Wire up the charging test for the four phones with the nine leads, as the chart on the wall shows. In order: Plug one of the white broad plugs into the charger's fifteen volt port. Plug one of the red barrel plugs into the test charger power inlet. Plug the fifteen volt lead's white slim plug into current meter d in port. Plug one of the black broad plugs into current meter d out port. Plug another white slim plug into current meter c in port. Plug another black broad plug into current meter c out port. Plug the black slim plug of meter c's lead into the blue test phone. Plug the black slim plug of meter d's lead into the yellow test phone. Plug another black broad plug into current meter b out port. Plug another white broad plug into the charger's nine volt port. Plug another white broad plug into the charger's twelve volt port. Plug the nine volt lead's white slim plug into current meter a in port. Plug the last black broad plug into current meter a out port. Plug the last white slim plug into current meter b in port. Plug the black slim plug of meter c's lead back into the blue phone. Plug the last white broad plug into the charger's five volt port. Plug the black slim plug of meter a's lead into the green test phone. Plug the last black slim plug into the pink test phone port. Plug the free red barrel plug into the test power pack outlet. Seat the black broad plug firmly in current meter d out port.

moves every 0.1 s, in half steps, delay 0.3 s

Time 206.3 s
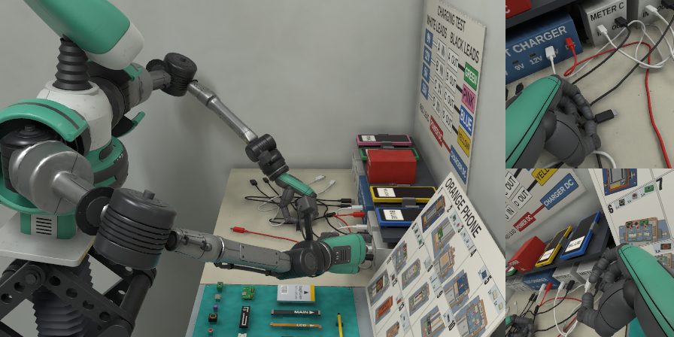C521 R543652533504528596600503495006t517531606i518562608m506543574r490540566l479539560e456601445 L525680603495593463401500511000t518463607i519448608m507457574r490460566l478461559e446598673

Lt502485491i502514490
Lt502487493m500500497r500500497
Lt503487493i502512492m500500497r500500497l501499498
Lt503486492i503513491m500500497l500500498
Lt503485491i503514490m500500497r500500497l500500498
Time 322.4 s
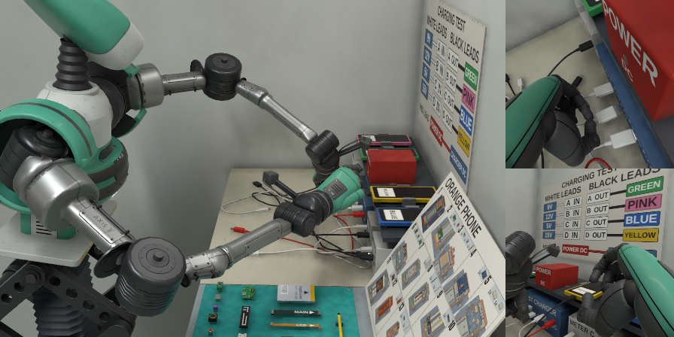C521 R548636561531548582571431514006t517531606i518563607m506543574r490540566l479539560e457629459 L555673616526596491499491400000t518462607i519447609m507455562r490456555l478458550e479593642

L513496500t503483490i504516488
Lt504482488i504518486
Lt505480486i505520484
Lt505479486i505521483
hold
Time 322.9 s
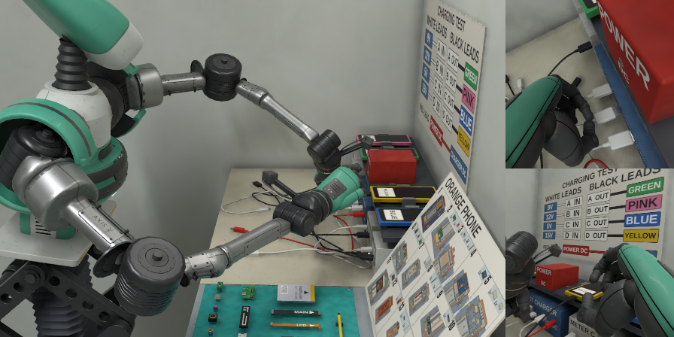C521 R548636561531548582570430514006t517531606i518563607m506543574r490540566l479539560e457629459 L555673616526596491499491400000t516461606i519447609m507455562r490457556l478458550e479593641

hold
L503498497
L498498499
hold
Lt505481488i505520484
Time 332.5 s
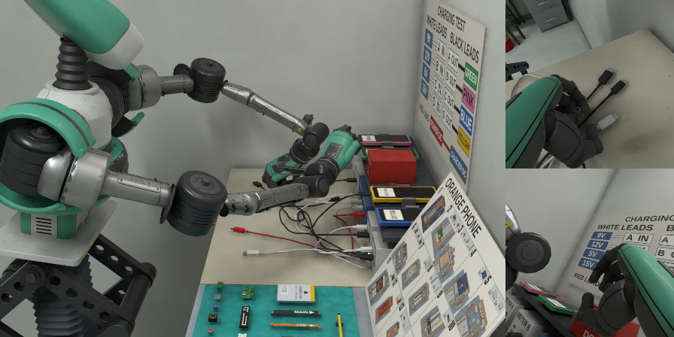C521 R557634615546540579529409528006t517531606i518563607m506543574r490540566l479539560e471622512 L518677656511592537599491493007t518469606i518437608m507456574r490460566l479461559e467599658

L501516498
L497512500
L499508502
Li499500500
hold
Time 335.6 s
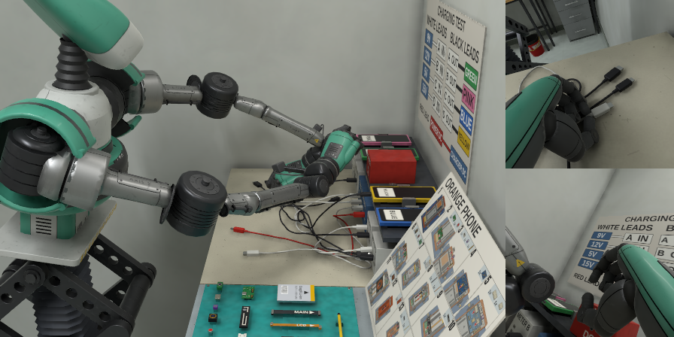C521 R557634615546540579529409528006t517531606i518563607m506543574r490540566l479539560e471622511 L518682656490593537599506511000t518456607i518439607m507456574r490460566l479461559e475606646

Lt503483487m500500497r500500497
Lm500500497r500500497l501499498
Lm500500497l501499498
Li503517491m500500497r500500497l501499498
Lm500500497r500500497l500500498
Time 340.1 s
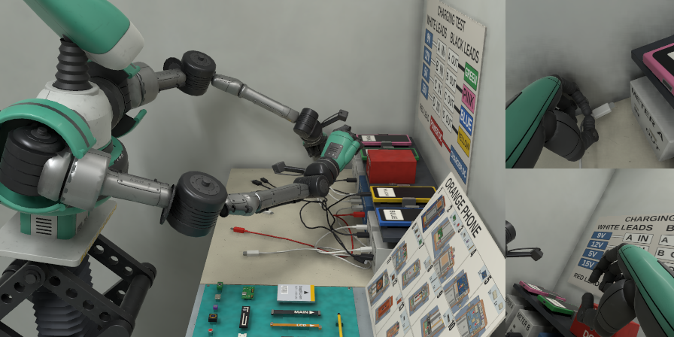C521 R557634615546540579529409528006t517531606i518563607m506543574r490540566l479539560e471622511 L556673689534594507498509400000t518456607i519441608m507455562r490456555l478458550e461596664

L515500495499500507500
hold
L501500498502500501500
hold
L500500500500500500500
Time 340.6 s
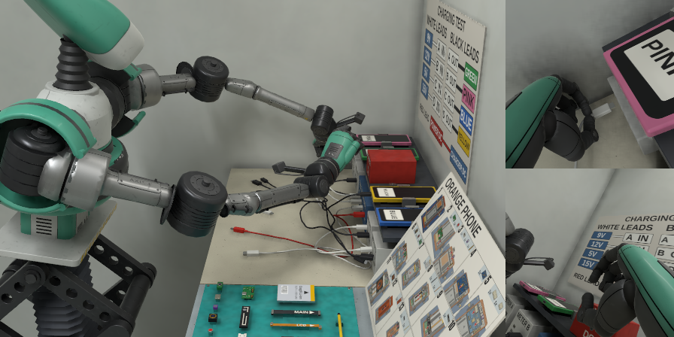C521 R557634615546540579530409528006t517531606i518563607m506543574r490540566l479539560e471622511 L560674687521598505496506400000t518456607i519441608m507455563r490456555l478458550e469598655

hold
L499498502
L499494504497500500500
L500494506496500502500
L503496503
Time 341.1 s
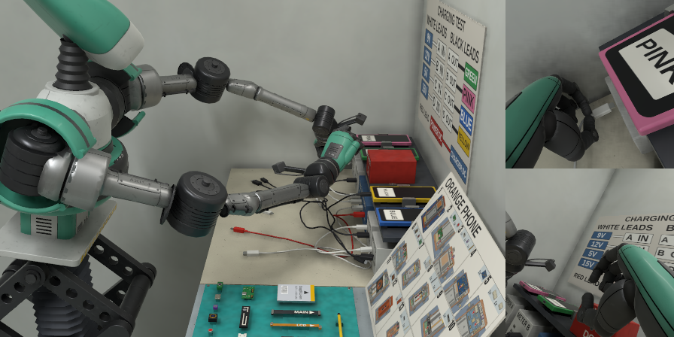C521 R557634615546540579530409528006t517531606i518563607m506543574r490540566l479539560e471622511 L561674687521598505496506400000t518456607i519441608m507455563r490456555l478458550e470598655

hold
L504500498
L506498500
L506498500
L506498500
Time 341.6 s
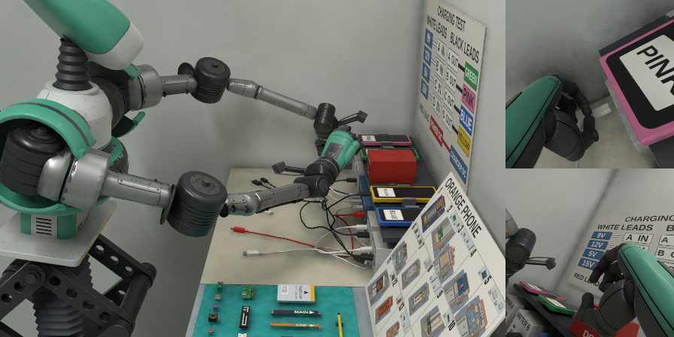C521 R557634615546540579530409528006t517531606i518563607m506543574r490540566l479539560e471622511 L561673687520598503496504400000t518456607i519441608m507455563r490456555l478458550e470598654

L508498497500498500500t501488492i501510494r500501500
L508496497t502486491i502512493
Lt502484489i502514491
Lt503483487i502516490
L510498495498500499500t503481486i500518488
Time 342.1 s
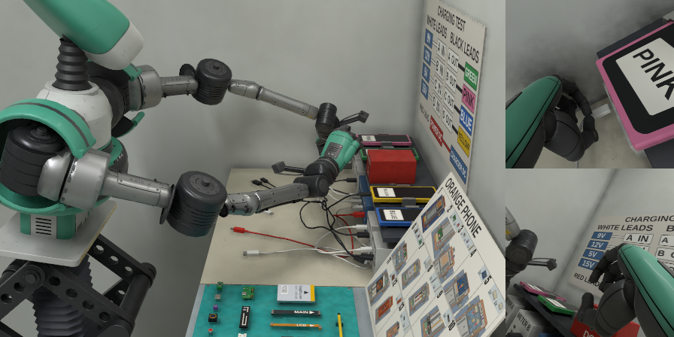C521 R557634615546540579529409528006t517531606i518563607m506543574r490540566l479539560e471622511 L562673687520598504497504400000t518456606i519441608m507455563r490456555l478458550e471599653

Lt504480485i501519487
hold
hold
hold
hold
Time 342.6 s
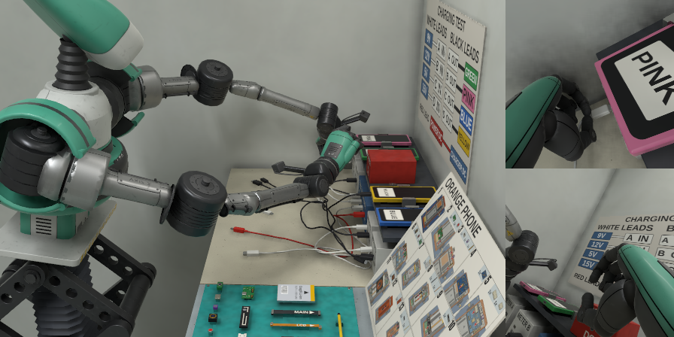C521 R557634615546540579529409528006t517531606i518563607m506543574r490540566l479539560e471622511 L562673687520598504498504400000t516454606i519441608m507455563r490457556l478458550e472599652

L501496496
L497496497
L496500499
L493500499
Lt505484488i503516490
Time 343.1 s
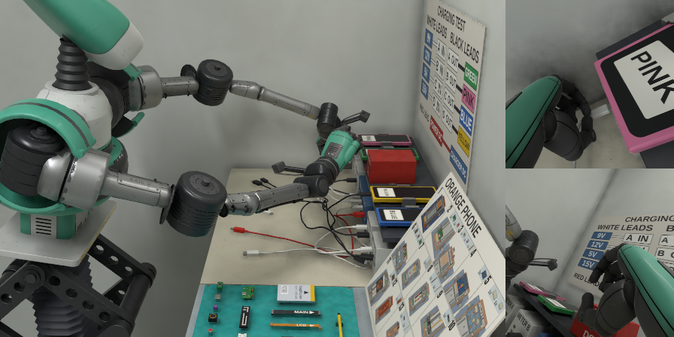C521 R557634615546540579529409528006t517531606i518563607m506543574r490540566l479539560e471622511 L562673687520598503498504400000t516454606i519441608m507455563r490457556l478458550e472599652

Lt504488492i502512493m500500499r500499499
Lt503491494i501510495
hold
hold
hold
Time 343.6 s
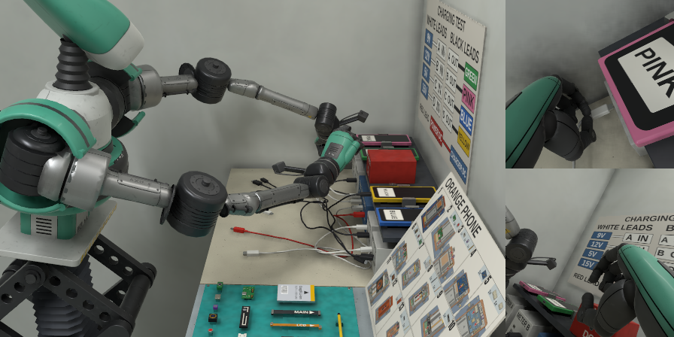C521 R557634615546540579529409528006t517531606i518563607m506543574r490540566l479539560e471622511 L561673687520598503498504400000t515454606i518441608m507455562r490457555l478458550e471598654

hold
hold
L500500503
L502500501
L503500500
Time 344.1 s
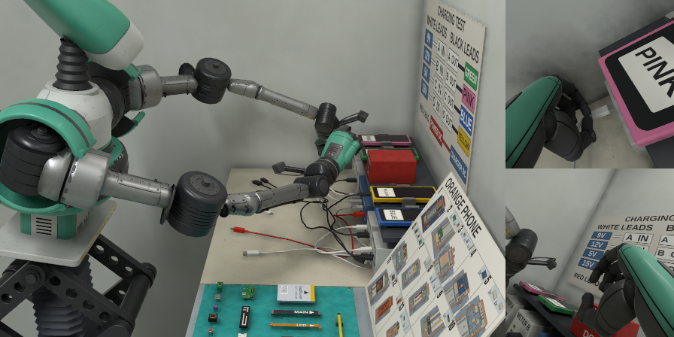C521 R557634615546540579530409528006t517531606i518563607m506543574r490540566l479539560e471622511 L561673687520598503498504400000t515455607i518441608m507455562r490456555l478458550e470598654

L506498500
L506498500
L506498500
L506498500
L507498498501498498500t504488492i502511493m500500501r500500501
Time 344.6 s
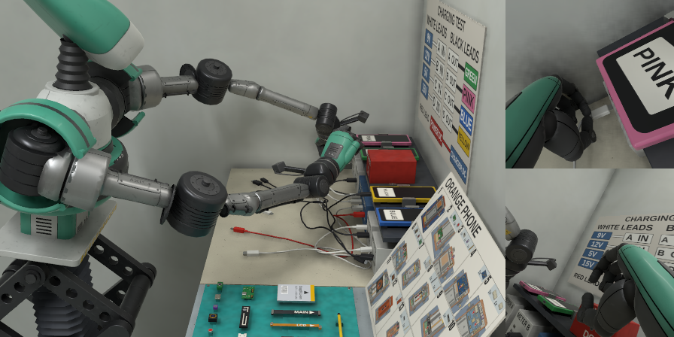C521 R557634615546540579530409528006t517531606i518563607m506543574r490540566l479539560e471622511 L562674687520598503498504400000t515455607i518441608m507455562r490456555l478458550e471599653

L508498497501496498500t505486491i503513492l500500501
L508498497500498500500t505484489i503515491
Lt506483487i504517489
Lt505481485i502519487
Lt506480484i503520486
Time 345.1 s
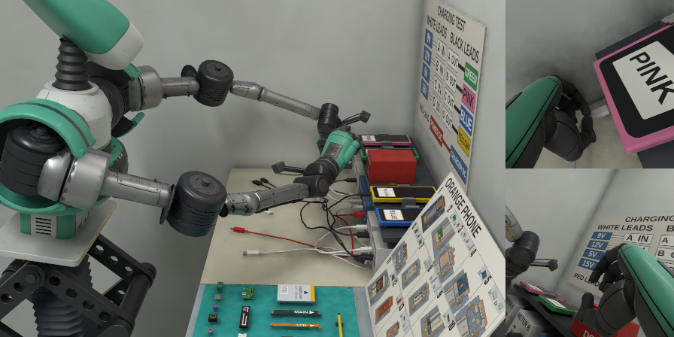C521 R557634615546540579529409528006t517531606i518563607m506543574r490540566l479539560e471622511 L563673687520598504500504400000t515455606i518441608m507455562r490456556l478458550e472600651

hold
Li504520487
hold
hold
L505494497500498500500
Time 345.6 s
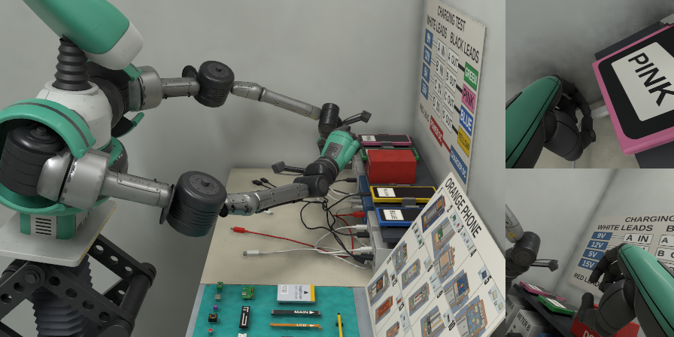C521 R557634615546540579529409528006t517531606i518563607m506543574r490540566l479539560e471622511 L563673687520598504500504400000t515454607i518441608m507455563r490456556l478458551e473600651

L507490495500494500500
L510492495
L512496495
L515496495498500499500
L518496494500498497500
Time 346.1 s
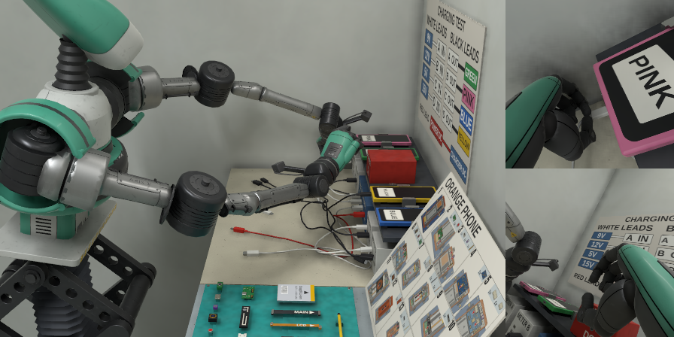C521 R557634615546540579529409528006t517531606i518563607m506543574r490540566l479539560e471622511 L563673687519598505502505400000t515455607i519441608m507455563r490456556l478458551e473600650

L518498494
L518498494
hold
L511496496
L504496495
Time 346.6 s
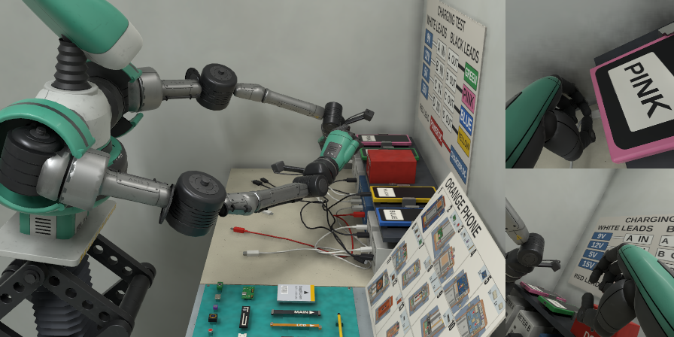C521 R556634615546540579529409528006t517531606i518563607m506543574r490540566l479539560e471622511 L564673687520598505504505400000t515455607i518441608m507455563r490456556l478458551e475601647

L497498497
L496498499
hold
hold
hold
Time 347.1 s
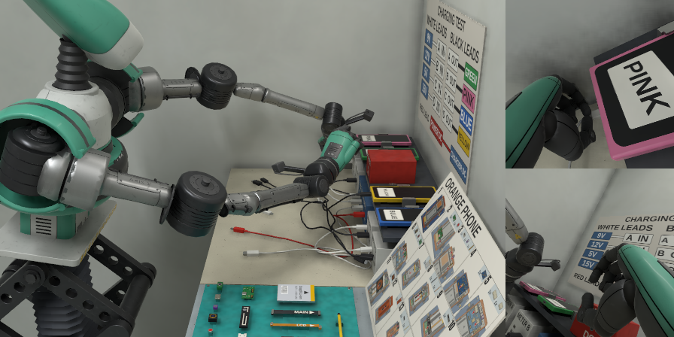C521 R557634615546540579530409528006t517531606i518563607m506543574r490540566l479539560e471622511 L564673687520598505504504400000t515455607i519441608m507455563r490456556l478458551e474600649

Lt506480485
Lt505487489i503515490m500501503r500501501l501501501
Lt503501497i501505496m500502507r500502505l501502505
Lt502512499i499497499m500501507r500502506
Lt502514501i499496500m500501508r500501504
Lt501513502i499494501m499500506r500500502
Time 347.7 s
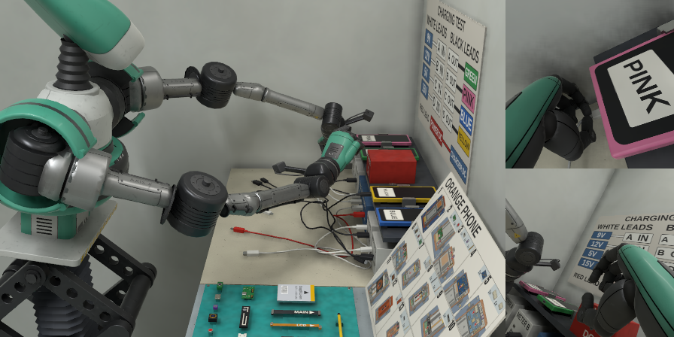C521 R557634615546540579530409528006t517531606i518563607m506543574r490540566l479539560e471622511 L564673687520598505504504400000t515455607i518441608m507455563r490457556l478458551e474600649

Lt501506501i500497501m499501503r500500502l500500502
Lt500501499m500499502
Lt500499499i500501500r500500502
Lr500500502l500500502
L496494499
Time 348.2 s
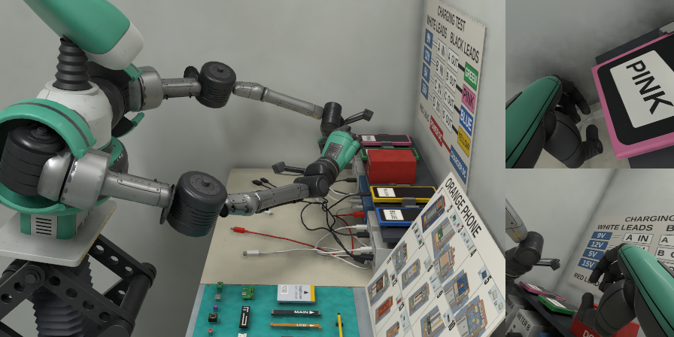C521 R557634615546540579529409528006t517531606i518563607m506543574r490540566l479539560e471622511 L564672687520598505504504400008t518470607i518437608m506457574r490458562l478460556e474600649

L482476500r500501501
L462458502r500501501l501501501
L434452491494500498500
L413458473490498497500
L409466449484498491500
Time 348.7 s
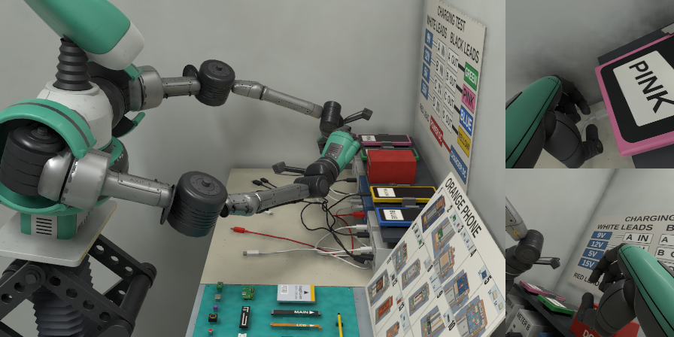C521 R557634615546540579530409528006t517531606i518563607m506543574r490540566l479539560e471622511 L562671687520598505504504400007t518469606i518438608m507456575r490459565l478460559e472598652

L418472430481498489500
L420474421478498489500
L421476420476498488500
L424476422476496488500
L428478428478496489500
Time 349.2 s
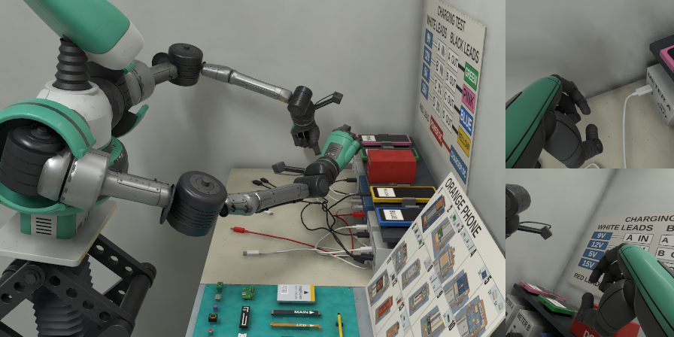C521 R557634615546539579529409528006t517531606i518563607m506543574r490540566l479539560e471622511 L542660676527596496505494400007t518469606i518438608m507456575r490460566l479461560e450591671

L443482441482498493500
L460488458487498494500
L478494476
hold
hold
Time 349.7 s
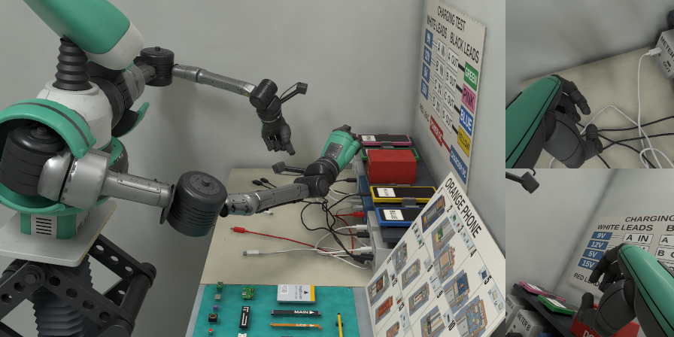C521 R557634615546539579529409528006t517531606i518563607m506543574r490540566l479539560e471622511 L524654657538590480506476403007t518469606i518438608m507456575r490460566l479461560e431594679

hold
L496514471497510500500
L493528441497518500500
L491532434497520500500
L493526444497516500500
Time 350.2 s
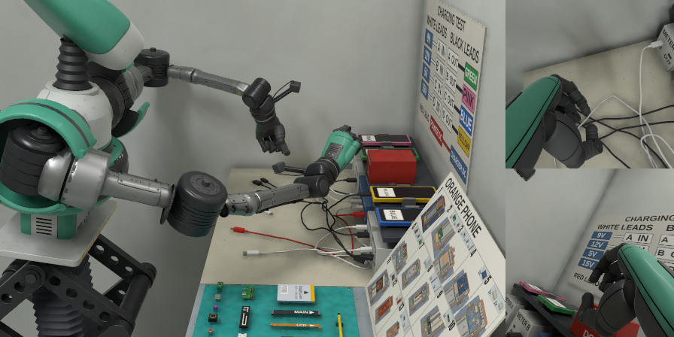C521 R557634615546540579530409528006t517531606i518563607m506543574r490540566l479539560e471622511 L521653654539589477507472404007t518469606i518438608m507456575r490460566l479461560e429594679

L495516466499510502500
L499504489500504500500
hold
hold
L488518511511506499500
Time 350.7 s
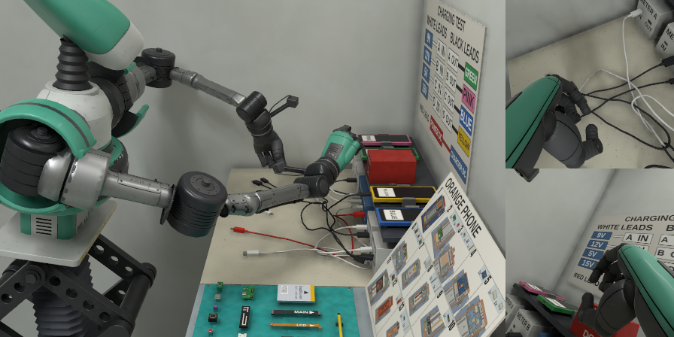C521 R557634615546540579530409528006t517531606i518563607m506543574r490540566l479539560e471622511 L519660640535589470493470405007t518469606i518438608m507456575r490460566l479461560e433594678

L476538519524512497500t500499500i500501500
L467552527532516496500
L463556528536518494500
L468550522532516493500
L476536516524512494500
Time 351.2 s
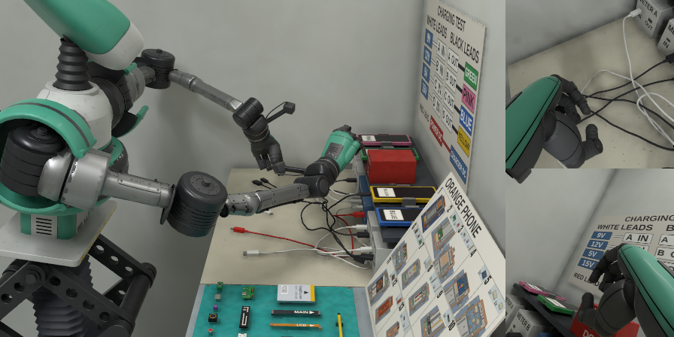C521 R557634615546540579530409528006t517531606i518563607m506543574r490540566l479539560e471622511 L517664642535591476488479403006t518469606i518438608m507456575r490460566l479461560e431595679

L488518508513508498500
hold
hold
hold
hold
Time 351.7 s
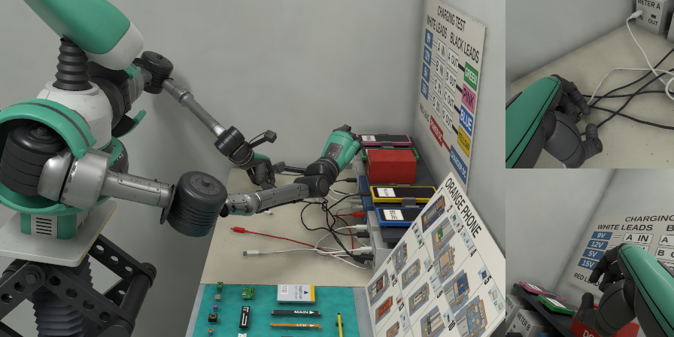C521 R557634615546540579530409528006t517531606i518563607m506543574r490540566l479539560e471622511 L510675648537593493475503403005t518468606i518438608m507456575r490460566l479461560e429598679

L500500503
hold
hold
L500498500
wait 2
L510516498501500498500
L517530499503498497500
L514530499
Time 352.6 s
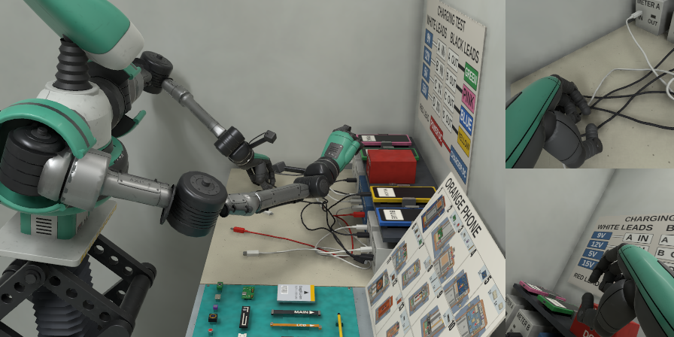C521 R557634615546540579530409528006t517531606i518563607m506543574r490540566l479539560e471622511 L510675648537593493475503403005t518468606i518438608m507456575r490460566l479461560e429598679

L506520500
L498514499
L497512500
hold
hold
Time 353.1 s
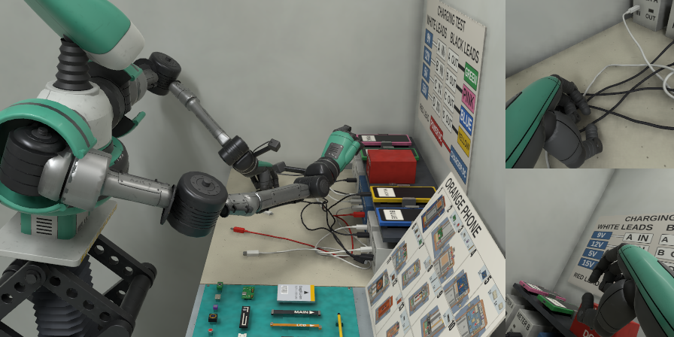C521 R557634615546540579530409528006t517531606i518563607m506543574r490540566l479539560e471622511 L513680648538592495476504403005t518468606i518438608m507456575r490460566l479461560e434598678

hold
L500504500
Lt500500501
L499506502
hold
Lt499501501
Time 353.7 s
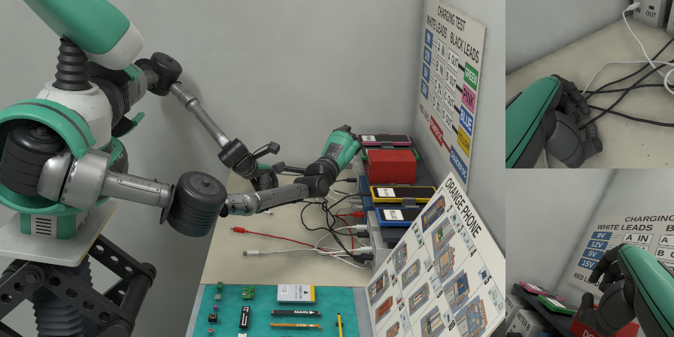C521 R557634615546540579529409528006t517531606i518563607m506543574r490540566l479539560e471622511 L512682648538592495476504403005t518468606i518438608m507456575r490460566l479461560e435599677

hold
Lt499498501i500503500
Lt500496501i501505500
hold
Li501506499
Lt499498500i500506499
Li500505500
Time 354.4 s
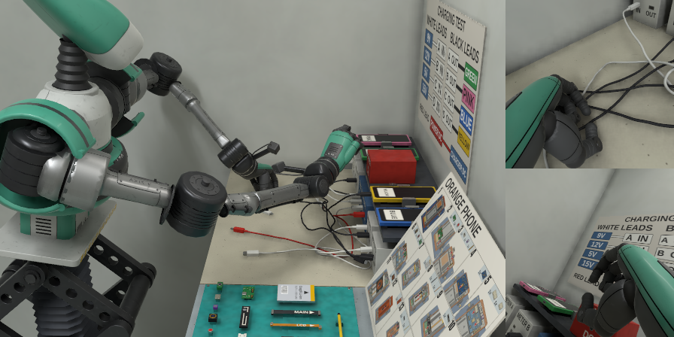C521 R557634614546539579529409528006t517531606i518563607m506543574r490540566l479539560e471622511 L512682648538592495476504403003t518466606i518440608m507456575r490460566l479461560e435599678

Li500505500
Lt499498501i501505500
Li501505499
Lt499497500i501505498
Lt499496500
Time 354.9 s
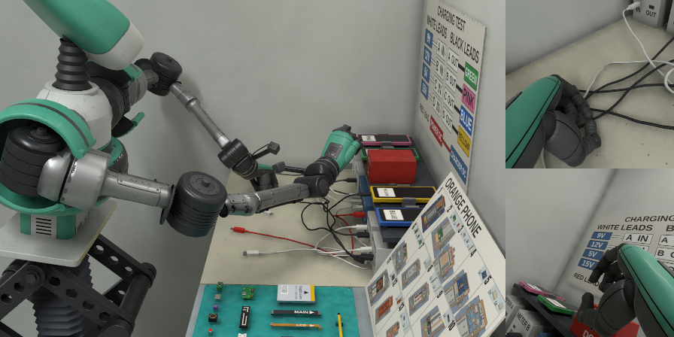C521 R557634615546539579529409528006t517531606i518563607m506543574r490540566l479539560e471622511 L512682648538592495476504403000t518463606i519447608m507456575r490460566l479461560e435599677

Lt499499499i500502498
Lt500496498i501505496m500500498r500500499l500500498
Lt500493496i502508494m500500497r500500497
L499504502t500492496m500500497l501500497
Li502508495m500500497r500500497
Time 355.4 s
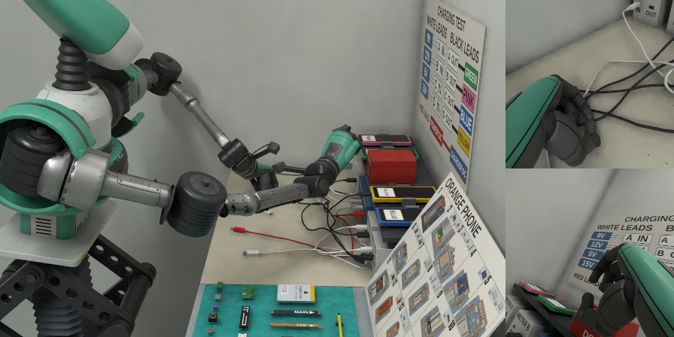C521 R557634614546539579529409528006t517531606i518563607m506543574r490540566l479539560e471622511 L512682648538592494476504403000t518462606i519449609m507456575r490460566l479461560e435599677

Lm500500497r500500497l501499497
Lm500500497
Lm500500497r500500497l500500498
Lm500500497r500500497l500500498
Lm500500497l500500498
Lm500500497r500499497l500499498
L497498500m500500497l500499498
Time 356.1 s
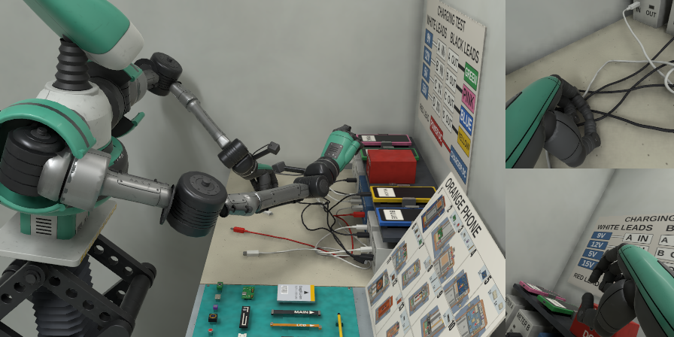C521 R557634615546540579529409528006t517531606i518563607m506543574r490540566l479539560e471622511 L512682648538592495476504403000t518462605i519449608m507456569r490460561l479460555e435599677

L494494500m500500497
L487490502497498500500m500499498r499499499l500499499
L479490500496494502500t500495498i501506496
L474494499495492503500t500497499i501504497r499498499
L474496499496492502500m500500501r500499500
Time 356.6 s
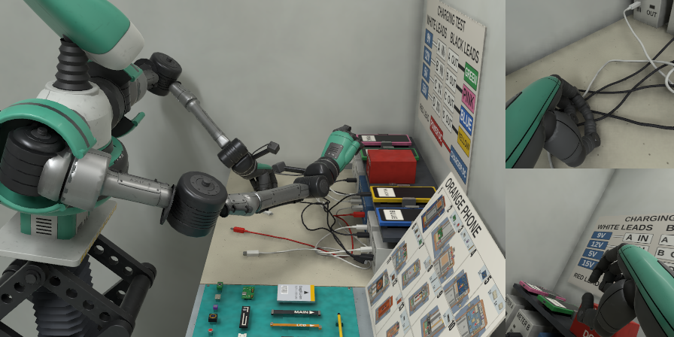C521 R557634615546540579530409528006t517531606i518563607m506543574r490540566l479539560e471622511 L512681648538592495476504403000t518462606i519449608m507456564r490459557l479459552e434599678

L484498500497494500500r500499501l500500501
Lm500501502
Lr500500501
hold
hold
